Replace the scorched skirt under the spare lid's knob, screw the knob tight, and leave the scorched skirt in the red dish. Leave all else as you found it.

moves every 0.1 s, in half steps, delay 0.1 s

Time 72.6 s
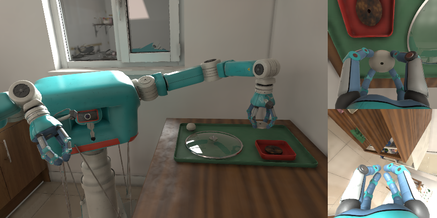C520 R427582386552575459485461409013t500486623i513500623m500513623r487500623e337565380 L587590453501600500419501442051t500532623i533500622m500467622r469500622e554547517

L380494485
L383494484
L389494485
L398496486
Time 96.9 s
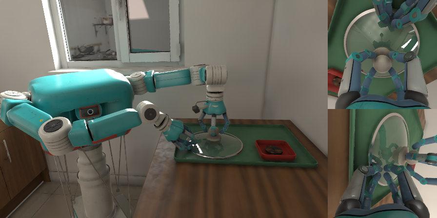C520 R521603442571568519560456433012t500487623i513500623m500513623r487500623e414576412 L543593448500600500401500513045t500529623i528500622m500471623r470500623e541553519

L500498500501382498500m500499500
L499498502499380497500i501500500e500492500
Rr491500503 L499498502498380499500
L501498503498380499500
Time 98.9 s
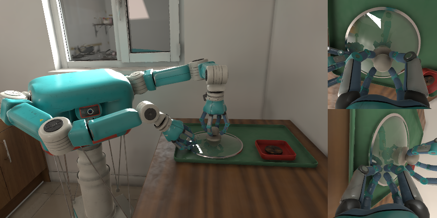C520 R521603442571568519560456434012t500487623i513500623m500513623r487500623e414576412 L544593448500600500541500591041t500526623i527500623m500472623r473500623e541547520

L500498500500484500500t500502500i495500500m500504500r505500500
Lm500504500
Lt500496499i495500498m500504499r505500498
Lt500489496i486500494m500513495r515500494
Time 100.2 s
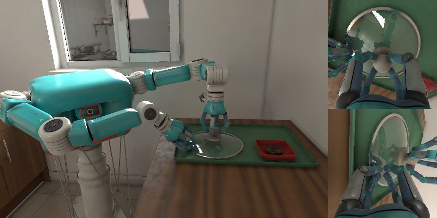C520 R521603442571568519560456433012t500487623i513500623m500513623r487500623e414576412 L544593448500600500543500590033t500524622i523500622m500477622r477500622e540547520

L499498502499608502500
L500498500499618502500
L500498500499620502500
L500498500499620502500
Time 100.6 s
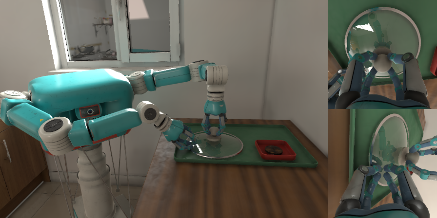C520 R521603442571568519560456434012t500487623i513500623m500513623r487500623e414576412 L544593448500600500597500523033t500524622i523500622m500477622r477500622e541549520

L500498500500620500500
L499498502500620500500
Rr490500504 L499498502501620503500e500502500
L499498502501620503500
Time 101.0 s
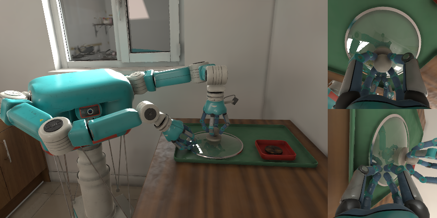C520 R521603442571568519560456433012t500487623i513500623m500513623r487500623e414576412 L544593448500600500586500449033t500524622i523500622m500477622r477500622e541550519

L499498502499622502500
L499498502499622502500
L500498500502620501500
L500498500502620501500
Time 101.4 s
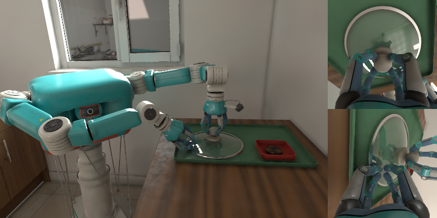C520 R521603442571568519560456433012t500487623i513500623m500513623r487500623e414576412 L544593448500600500515500401033t500524622i523500622m500477622r477500623e541551519

L499498502501620503500i477499489r523499488
L499498502499620502500i477499489r523499488
L499498502499620502500i477499489r523499488e502500501
L499498502502620501500i477499489r523499489
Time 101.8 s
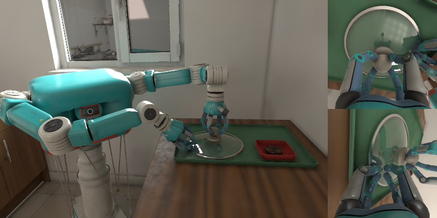C520 R521603442571568519560456433012t500487623i513500623m500513623r487500623e414576412 L544593448500600500434500425033t500524622i523500622m500477622r477500622e541552519

L499498502502622501500i477499489r523499489
L499498502501622503500i477498489r523498488
Rt500497500 L499498502499620502500i478498489r523498488
L498498499500620500500i478498489r523498488
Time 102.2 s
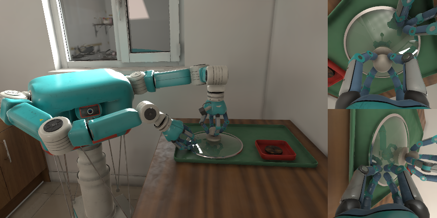C520 R521603442571568519560456433013t500487623i513500623m500513623r487500623e414576412 L544593448500600500401500515033t500524622i523500622m500477622r477500623e541553519

L500498500500620500500i478498489r523498488
L500498500502620501500i478498489r523498488
Rt500499501 L499498502502616501500t500488495i483499493m500517493r518499492
L499498502499600502500t500496499i494499498m500506498r506499498
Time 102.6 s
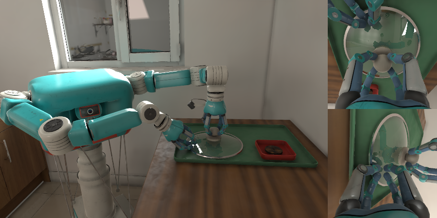C520 R521603442571568519560456433014t500486622i513500623m500513623r487500623e414576412 L544593448500600500440500580033t500524622i523500622m500477622r476500623e542554519

Rt500500501 L499498502499572502500t500501500i501500500m500499500r499500500e501498503
Rt500500501 L499498502500514500500t500502500i502500500m500498500r498500500
L500498500501458498500t500503500i503500500m500497500r497500500
L500498500501414498500t500503500i503500500m500497500r497500500
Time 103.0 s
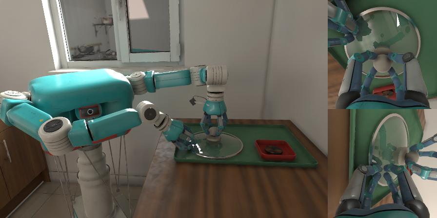C520 R521603442571568519560456434013t500487623i513500623m500513623r487500623e414576412 L544593448500600500468500595038t500526623i525500623m500475623r474500623e542554519

L500498500501392498500t500503500
L499498502498382499500i503500500m500497500r497500500
L501498503498380499500i503500500m500497500
L501498503501380498500t500501500r498500500
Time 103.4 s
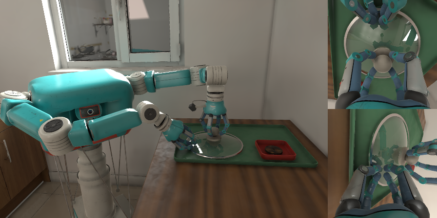C520 R521603442571568519560456434012t500487623i513500623m500513623r487500623e414576412 L544593448500600500410500544044t500529623i528500623m500472623r471500623e541554519

L500498500501380498500e499488497
L500498500499380497500t500501500
L499496502498380499500
L499498502500380500500i501500500
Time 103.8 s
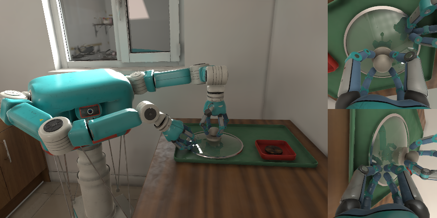C520 R521603442571568519560456434012t500487623i513500623m500513623r487500623e414576412 L544593448501600500409501459046t500530623i530500623m500470623r470500623e541552519

L500498500501380498500
L500498500501380498500
L499498502499380497500
L499498502499380497500
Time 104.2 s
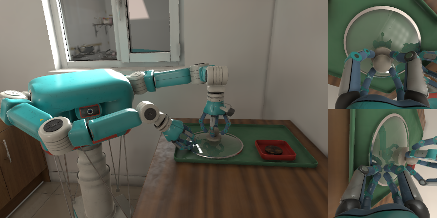C520 R521603442571568519560456434012t500487623i513500623m500513623r487500623e414576412 L544593448500600501474500403047t500530623i531500623m500470623r470500623e541552519

L500496500499380497500
L500496500500378500500
L499498502500380500500e498488503
L501498503501380498500
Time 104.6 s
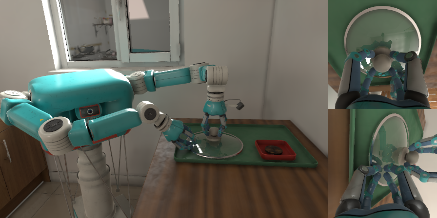C520 R521603442571568519560456434012t500487623i513500623m500513623r487500623e414576412 L544593448499600500567501426047t500530623i531500623m500470623r470500623e541550519

L500496500499382497500
L500498500499382497500
L499498502501380498500
L499498502500378500500
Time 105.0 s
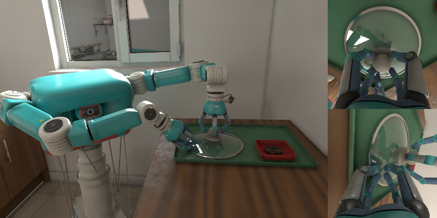C520 R521603442571568519560456434012t500487623i513500623m500513623r487500623e414576412 L544593448500600500600500492047t500530623i531500623m500470623r470500623e541549519

L500498500498380499500
Rr489500504 L502498501501380498500
L499498502501384498500t500497500i497500500m500503500r504500500
L499498502500400500500t500496500i496500500m500504500r505500500
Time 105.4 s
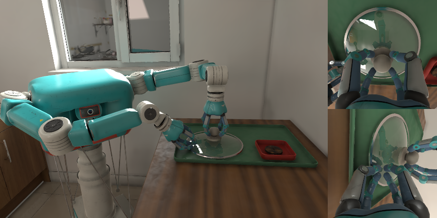C520 R521603442571568519560456434012t500487623i513500623m500513623r487500623e414576412 L544593448500600500569500573047t500530623i531500623m500470623r470500623e541548520

L499496502498422499500
L500496500500456500500t500496500i496500500m500504500r505500500
L500498500500484500500t500496500i496500500m500504500r505500500
Li496500501
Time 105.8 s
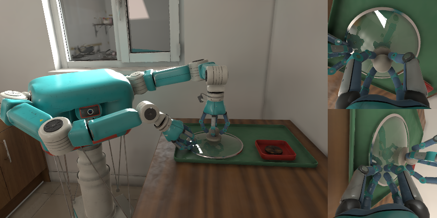C520 R521603442571568519560456434012t500487623i513500623m500513623r487500623e414576412 L544593448500600500528500596037t500525623i526500623m500475623r475500623e541548520

L499498502t500501500i496500500m500501500r500500499
L499498502500506500500t500495498i492500497m500508497r510500496
L499498502500530500500t500488495i483500492m500517492r519500491
L500498500500560500500i484500493m500517493r519500492
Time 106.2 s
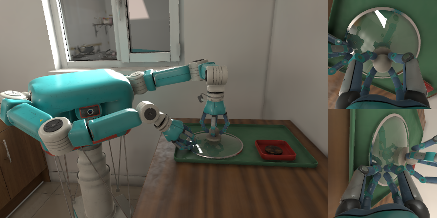C520 R521603442571568519560456433012t500487623i513500623m500513623r487500623e414576412 L544593448500600500536500593035t500524622i524500623m500476622r476500623e541548520

L500498500500588500500e500500500
L499498502499608502500
L499498502501618503500
L499498502502622501500
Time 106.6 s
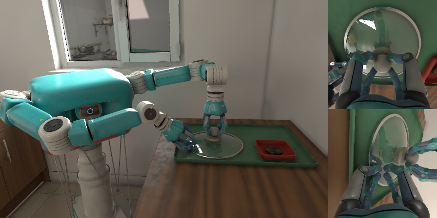C520 R521603442571568519560456434012t500487623i513500623m500513623r487500623e414576412 L544593448500600499584500554034t500524622i523500623m500476622r476500623e541548520

L500498500500622500500t500488495i483500492m500518492r520500491
L500498500499620502500t500489496i485500493m500515494r517500493
L499498502499620502500
L499498502499620502500
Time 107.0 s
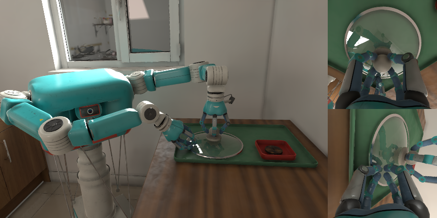C520 R521603442571568519560456433012t500487623i513500623m500513623r487500623e414576412 L544593448500600500591500458034t500524622i524500622m500476622r476500623e541550519

L499498502501620503500
L500498500502620501500t500488495i483500492m499518492r520500491e498500499
L500498500500620500500t500489496i485500494m499515494r517500493
L499498502499622502500
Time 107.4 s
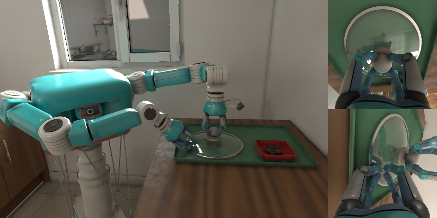C520 R521603442571568519560456434012t500487623i513500623m500513623r487500623e414576412 L544593448500600500537500407034t500524622i523500622m500476622r476500623e541551519

L499498502501620503500i485500493
L499498502502620501500
L499498502499620502500
L499498502499620502500
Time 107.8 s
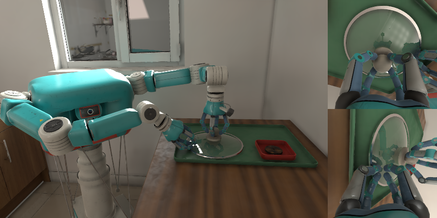C520 R521603442571568519560456434012t500487623i513500623m500513623r487500623e414576412 L544593448500600500451500413034t500523622i524500622m500476622r476500623e541552519

L500498500502622501500
L500498500502620501500
L500498500499620502500e501498503
L499498502499620502500m499516494
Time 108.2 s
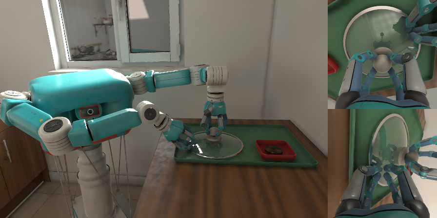C520 R521603442571568519560456434012t500487623i513500623m500513623r487500623e414576412 L544593448500600500400500494034t500523623i523500622m500476622r476500623e541553519

L499498502500620500500
L499498502500620500500
L499498502501620503500m499516493
L500498500501616503500t500492497i489500496m499512495r513500495
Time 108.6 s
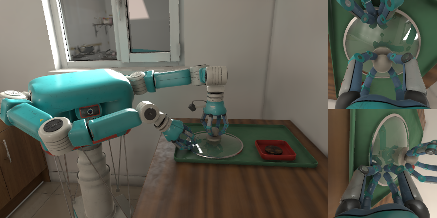C520 R521603442571568519560456434012t500487623i513500623m500513623r487500623e414576412 L544593448500600500424501565034t500523623i523500622m500476623r476500623e542553519

L500498500500600500500t500497499i496500499m500504499r505500499
L499498502500572500500t500501500i501500500m500499500r499500500
L499498502500516500500t500502500i502500500m500498500r498500500
L500498500500458500500t500503500i503500500m500497500r497500500
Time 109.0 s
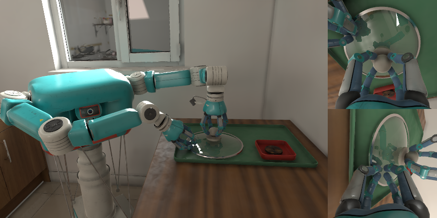C520 R521603442571568519560456434012t500487623i513500623m500513623r487500623e414576412 L544593448500600500476500597037t500525623i525500623m500475623r475500623e542554519

L500498500500414500500t500504500i504500500m500496500r496500500
L500498500500392500500i503500500
L499498502499382497500t500503500i503500500m500497500r497500500e500492500
L499496502499380497500
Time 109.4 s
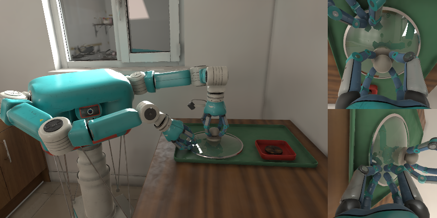C520 R521603442571568519560456434012t500487623i513500623m500513623r487500623e414576412 L544594448500600500423500563044t500529623i528500623m500471623r471500623e542554519

L499496502501378498500i502500500
L502498501500380500500t500501500m500499500r499500500
L500498500498380499500
L499498502499380497500
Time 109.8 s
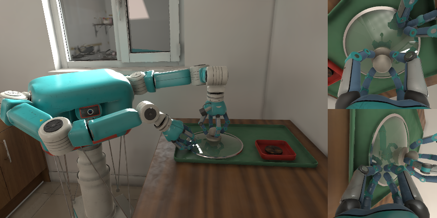C520 R521603442571568519560456434012t500487623i513500623m500513623r487500623e414576412 L544593448500600500405500469047t500531623i530500623m500470623r470500623e541553519

L499498502501380498500
L500498500500382500500e501492503
L500498500500380500500
L499496502499380497500
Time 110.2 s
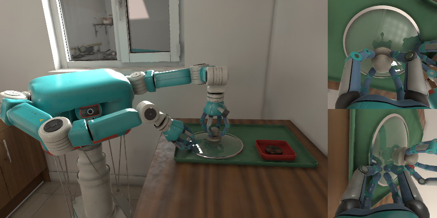C520 R521603442571568519560456434012t500487623i513500623m500513623r487500623e414576412 L544593448500600500453500412048t500531623i530500623m500470623r469500623e541552519

L499498502501380498500
L502498501501380498500
L502498501501380498500
L499498502499380497500
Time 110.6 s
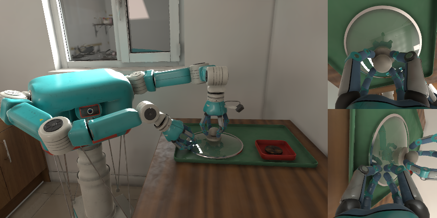C520 R521603442571568519560456433012t500487623i513500623m500513623r487500623e414576412 L544594448500600501539501408048t500531623i530500623m500470623r469500623e541551519

L499498502499382497500e498488503
L500498500500380500500
L500496500500380500500
L500496500499380497500
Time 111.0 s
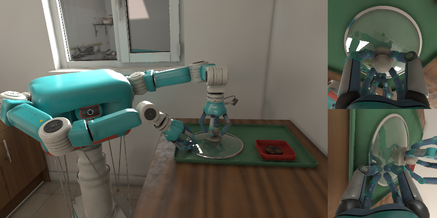C520 R521603442571568519560456433012t500487623i513500623m500513623r487500623e414576412 L544594448499600500596501471048t500531623i530500623m500470623r469500623e541550519

L499498502501380498500
L499498502500380500500
L499498502500380500500
L500496500501384498500t500496500i497500500m500504500r505500499
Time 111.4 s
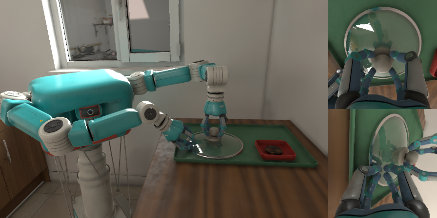C520 R521603442571568519560456434012t500487623i513500623m500513623r487500623e414576412 L544594448500600500577501564048t500531623i530500623m500470623r469500623e541549520

L500498500501400498500i496500500r506500499
L499498502501422498500t500496500m500504500r505500500
L499498502500456500500t500496500i496500500m500504500r504500500
L499496502500484500500t500496500i496500500m500504500r499500500
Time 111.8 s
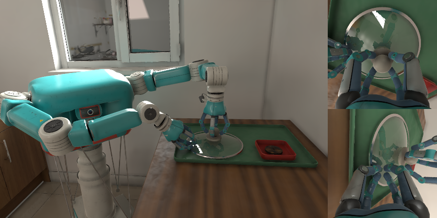C520 R521603442571568519560456434012t500487623i513500623m500513623r487500623e414576412 L544593448500600500532500595040t500527623i527500623m500473623r474500623e541548520

Lt500496500i496500500m500504500r499500500
Rr488500504 Lt500499500i500500501m500501500r502500500
L500498500500506500500t500494497i492500497m500510496r511500496
L500498500500530500500t500490495i485500493m500516493r517500493
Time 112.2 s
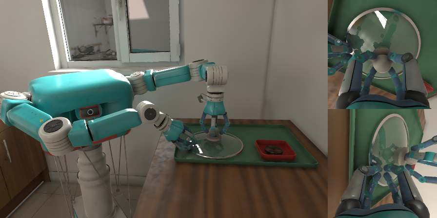C520 R521603442571568519560456434012t500487623i513500623m500513623r487500623e414576412 L544593448500600500529500596037t500525623i525500623m500475623r474500623e541548520

L500498500499558502500t500488495i483500493m500518492r518500493
L499498502499588502500i485500494r516500494e501500503
L499496502499608502500
L499498502500618500500
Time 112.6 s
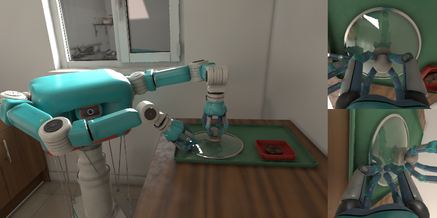C520 R521603442571568519560456434012t500487623i513500623m500513623r487500623e414576412 L544594448500600500571500570034t500523622i523500622m500476622r476500623e541548520

Rt500499500 L500498500499620502500
L500498500499622502500
L500498500499620502500
L499498502500620500500
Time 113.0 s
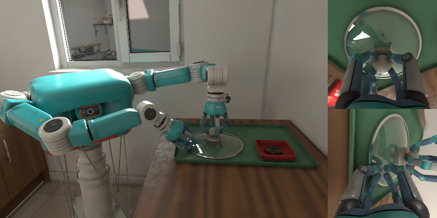C520 R521603442571568519560456434013t500487623i513500623m500513623r487500623e414576412 L544594448500600500598500479034t500523622i523500622m500476622r476500622e541550519

Rt500499500 L499498502500620500500
L499498502501620503500e499500497
L499498502501620503500t500487494i483500492m500519491r518500492
L499498502499620502500t500486494i481500491m501521490r521500491
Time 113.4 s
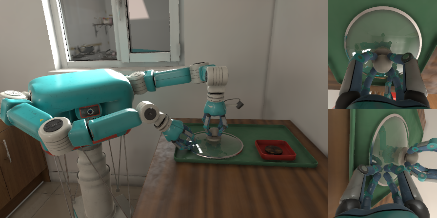C520 R521603442571568519560456433013t500486623i513500623m500513623r487500623e414576412 L544594448500600500546500411034t500523622i523500622m500476622r476500622e541551519

L499498502499620502500t500488495i484500493m501518492r517500493
L499498502502620501500t500487495i482500492m501520491r519500492
L499498502502620501500t500489496i486500494m501516493r516500494
Rt500500501 L499498502499620502500m501516493
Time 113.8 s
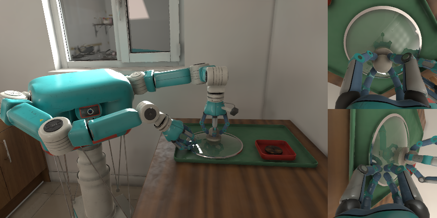C520 R521603442571568519560456433013t500486623i513500623m500513623r487500623e414576412 L544594448500600500471500404034t500523622i523500622m500476622r476500623e541552519

L499498502499620502500m501516493
L500498500500620500500m501517493
L500498500502620501500
L500498500502620501500e499498497
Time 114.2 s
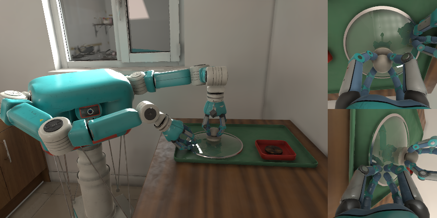C520 R521603442571568519560456434012t500487623i513500623m500513623r487500623e414576412 L544594448500600500404500472034t500523623i523500622m500476623r476500623e541554519

L499498502499620502500
L499498502499620502500
L499498502500620500500
L500498500500620500500
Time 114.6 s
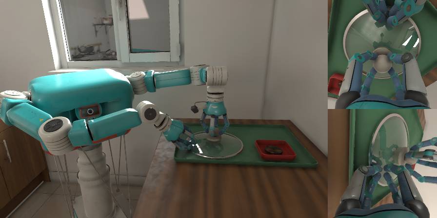C520 R521603442571568519560456434012t500487623i513500623m500513623r487500623e414576412 L544594448500600500411500546034t500523623i523500622m500476623r476500623e542553519

Rr488500505 L500498500501616503500t500492497i489500496m501513495r512500495
L500498500501600503500t500497499i496500499m500504499r504500499
L500498500500574500500t500501500i501500500m500499500r499500500
Rt500499500 L499498502500516500500t500502500i502500500m500498500r498500500
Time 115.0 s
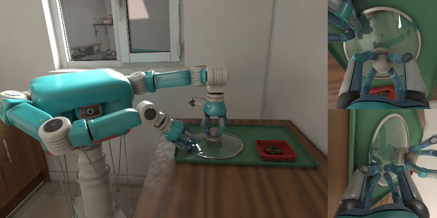C520 R521603442571568519560456434012t500487623i513500623m500513623r487500623e414576412 L544594448500600500469500595035t500524623i524500623m500476623r475500623e542555519

L499498502500458500500t500503500i503500500m500497500r497500500
Rt500499500r487500504 L500498500500414500500t500504500i504500500m500496500r496500500
L500498500499390497500
L499496502499382497500t500503500i503500500e500488504
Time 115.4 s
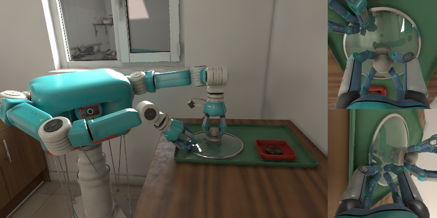C520 R521603442571568519560456434013t500487623i513500623m500513623r487500623e414576412 L544594448500600500437500578042t500528623i527500623m500472623r472500623e542555519

L501496503501380498500i502500500m500498500
L501496503500380500500i502500500r499500500
L500500500498380499500
L500498500499380497500
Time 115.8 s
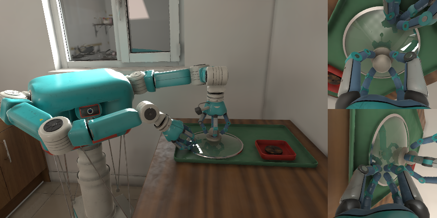C520 R521603442571568519560456434013t500486623i513500623m500513623r487500623e414576412 L544594448500600500400500490047t500530623i530500623m500470623r470500623e541553519

L500498500501380498500
Rt500501500 L499498502501380498500
Rr487500504 L499498502501380498500
L499496502498380499500
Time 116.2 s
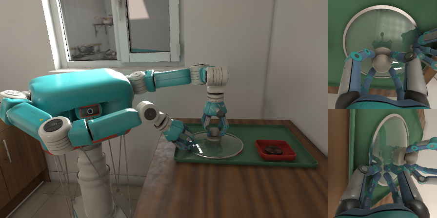C520 R521603442571568519560456434012t500487623i513500623m500513623r487500623e414576412 L544594448500600501435501424047t500530623i530500623m500470623r470500623e541553519

Re500504500 L500496500498380499500e499490502
Rt500499500 L500496500501380498500
L500496500501378498500
L499498502499380497500
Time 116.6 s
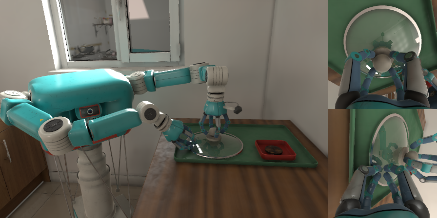C520 R521603442571568519560456434012t500487623i513500623m500513623r487500623e414576412 L544593448500600501518501402047t500530623i530500623m500470623r470500623e541551519

L499498502499382497500
L500498500500380500500
L500496500500380500500
Rr486500504 L499496502501380498500
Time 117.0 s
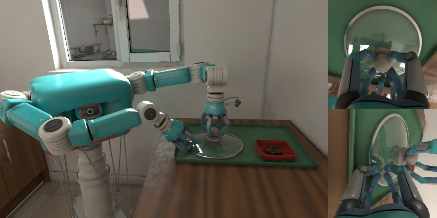C520 R521603442571568519560456434013t500487623i513500623m500513623r487500623e414576412 L544594447499600500587501451047t500530623i530500623m500470623r470500623e541551519

L499498502501380498500
L501498503501380498500e498488503
L501498503499380497500
L500496500499380497500
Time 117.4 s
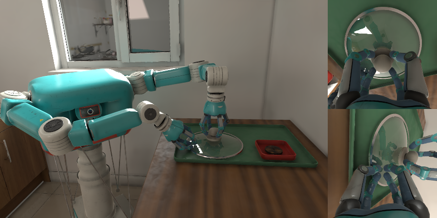C520 R521603442571568519560456434012t500487623i513500623m500513623r487500623e414576412 L544593448500600500593500536047t500530623i530500623m500470623r470500623e541549519

L500498500500382500500t500496500i497500500m500504500r505500500
L500498500500398500500t500495500i496500500m500505500
Rt500500501r487500505 L499498502500422500500r505500500
L499496502500456500500t500495500i496500500m500505500r505500500
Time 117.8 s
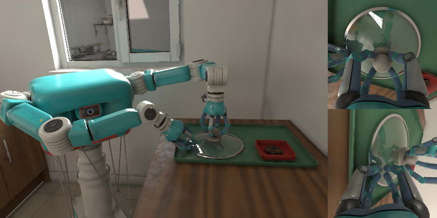C520 R521603442571568519560456434012t500487623i513500623m500513623r486500623e414576412 L544594448500600500540500592040t500526623i528500623m500473623r473500623e541548520

Lt500496500i496500500m500505500r505500500
Lt500499500m500501500r501500500
Rt500499500 Lt500499499i499500500m500502499r503500499
R500506500 L500498500500506500500t500492497i491500497m500512496r512500495
